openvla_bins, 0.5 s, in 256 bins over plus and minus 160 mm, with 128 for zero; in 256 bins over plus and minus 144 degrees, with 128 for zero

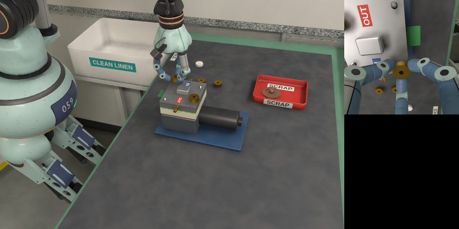R 8 -106 838, 6 75 66, -58 -51 64, 22, tips 0 -19 147, 16 9 148, -16 10 148. Base. Camera 603, -6 -75 -66

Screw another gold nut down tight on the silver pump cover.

128 128 128 131 166 161 8 128 139 122 115 121 118 141 120 118 128 128 128
